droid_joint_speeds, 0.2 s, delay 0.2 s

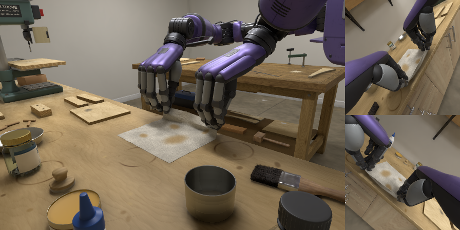R joints 85 33 -80 95 80 -50 8, 816 -31 956, 4 14 -99, 57 81 14, 0, tips 26 69 218, 38 90 221, 7 88 219, -22 88 213, -48 91 191. L joints 118 22 -117 126 59 -86 123, 663 121 955, 11 5 -99, -96 -26 -12, 0, tips 26 -68 218, 37 -90 220, 7 -86 219, -22 -88 213, -49 -92 191. Torso joints 421. Camera 777 794 1216, 2 -94 -34, -100 0 -4

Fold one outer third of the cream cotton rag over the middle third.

[0.17, -0.60, -0.07, -0.92, 0.39, -0.61, -0.33, 1.00, 0.000, 0.000, 0.000, 0.000, 0.000, 0.000, 0.000, 0.000, 0.000, 0.000, 0.000, 0.000, 0.000, 0.000, 0.000, -0.10, 0.24, 0.09, -0.50, 0.64, 0.28, -0.86, 1.00, 0.000, 0.000, 0.000, 0.000, 0.000, 0.000, 0.000, 0.000, 0.000, 0.000, 0.000, 0.000, 0.000, 0.000, 0.000, -0.001]
